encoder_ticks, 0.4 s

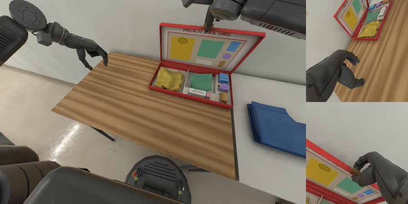R joints 119 24 -94 87 45 -73 76, 685 -76 272, 48 -4 -88, 87 -8 48, 16, tips 15 32 124, 24 62 125, 6 63 125, -10 40 65, -22 39 59. L joints 109 79 -84 97 110 -73 -27, 484 384 164, 0 0 -100, -71 71 0, 52, tips 15 -13 124, 23 -81 126, 6 -80 125, -10 -40 66, -21 -39 60. Torso joints 187. Base. Camera 146 21 457, 53 16 -83, 24 -97 -4
3400,2316,978,3035,2563,1219,2918,16,15,32,124,24,62,125,6,63,125,-10,40,65,-22,39,59,3290,2942,1097,3147,3300,1221,1746,52,15,-13,124,23,-81,126,6,-80,125,-10,-40,66,-21,-39,60,187,0,0,2048

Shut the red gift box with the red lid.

3420,2339,969,3124,2578,1172,2962,10,15,37,124,23,59,124,6,60,124,-10,41,64,-21,39,59,3290,2942,1097,3147,3300,1221,1746,52,15,-14,124,23,-80,126,6,-80,125,-10,-40,66,-21,-38,60,187,0,0,2048
